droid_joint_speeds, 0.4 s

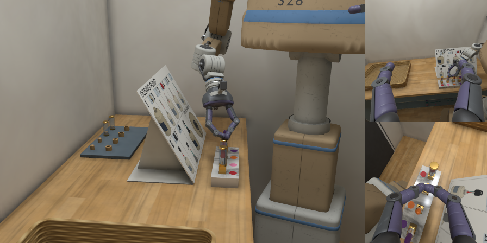R joints -42 18 1 129 -35 -38 104, 226 -198 978, 53 39 -75, 59 -81 0, 0, tips 0 -9 144, 0 2 141. L joints 9 61 -3 141 -39 14 163, 309 132 1329, 29 -95 -15, -96 -29 -3, 126, tips 0 75 146, 0 -74 147. Torso joints 719. Base. Camera 1201 169 1354, -85 -43 -30, -45 89 -1

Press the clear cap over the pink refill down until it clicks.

[0.03, 0.17, 0.04, 0.20, -0.17, -0.06, 0.35, 0.72, 0.000, -0.032, 0.006, 0.000, 0.053, 0.011, -0.02, 0.00, 0.01, 0.00, 0.01, 0.01, -0.01, 0.00, 0.000, 0.000, 0.000, 0.000, 0.000, 0.000, 0.001, 0.000, 0.000, 0.000]
